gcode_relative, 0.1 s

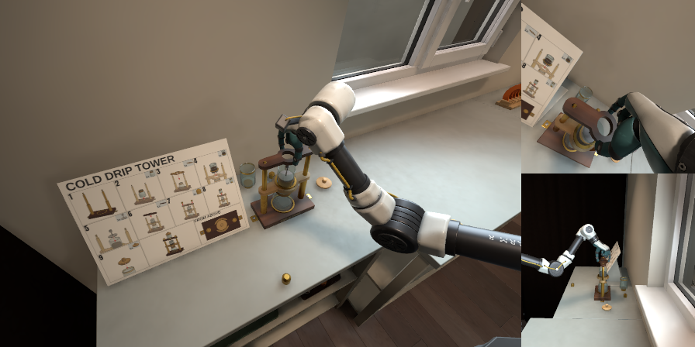R 590 -454 245, 0 1 -100, 66 -75 -1, 37, tips 15 13 124, 15 84 126, 7 45 62, -10 43 56, -22 42 51. Base. Camera 535 63 662, 19 -70 -69, -96 -27 1

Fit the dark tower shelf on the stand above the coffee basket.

G91 G1 X0.1 Y0.5 Z-1.4 A0.0 B0.0 C0.0 S21.1
